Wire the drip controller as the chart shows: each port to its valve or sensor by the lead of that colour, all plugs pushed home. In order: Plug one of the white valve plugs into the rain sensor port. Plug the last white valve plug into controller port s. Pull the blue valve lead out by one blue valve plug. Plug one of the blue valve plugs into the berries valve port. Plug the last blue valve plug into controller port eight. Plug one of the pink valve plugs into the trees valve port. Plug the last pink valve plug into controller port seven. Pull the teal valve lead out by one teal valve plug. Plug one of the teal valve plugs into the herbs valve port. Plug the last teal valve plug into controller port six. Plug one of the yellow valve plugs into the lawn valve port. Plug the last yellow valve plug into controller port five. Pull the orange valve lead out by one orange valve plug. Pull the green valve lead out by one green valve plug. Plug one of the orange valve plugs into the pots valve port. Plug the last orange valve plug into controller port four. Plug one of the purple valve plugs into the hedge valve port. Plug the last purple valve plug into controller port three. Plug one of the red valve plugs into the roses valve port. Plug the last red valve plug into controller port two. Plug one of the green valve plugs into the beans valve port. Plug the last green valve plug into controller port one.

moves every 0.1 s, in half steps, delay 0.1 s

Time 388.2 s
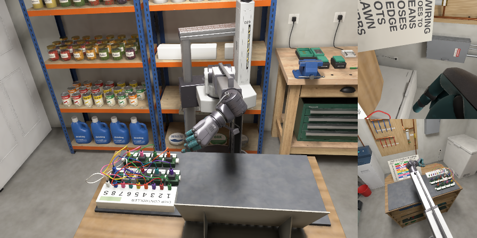C533 R495665458420558517473491404008t515529622i515567623m506536587r491531578l482532570e542642501

hold
hold
hold
hold
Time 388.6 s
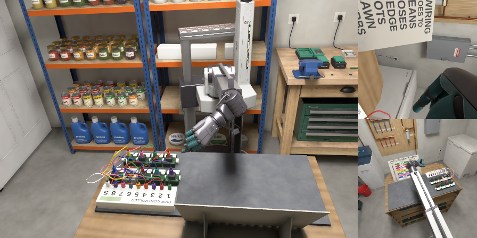C533 R495665458420558517473491404008t515529622i515567623m506536587r491531578l482532570e542642501

hold
hold
hold
hold
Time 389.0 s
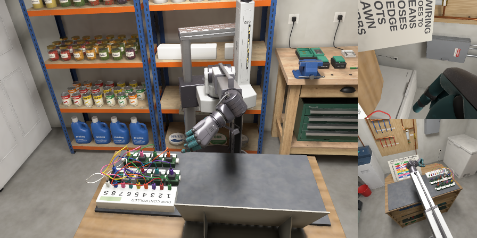C533 R495665458420558517473491404008t515529622i515567623m506536587r491531578l482532570e542642501

done
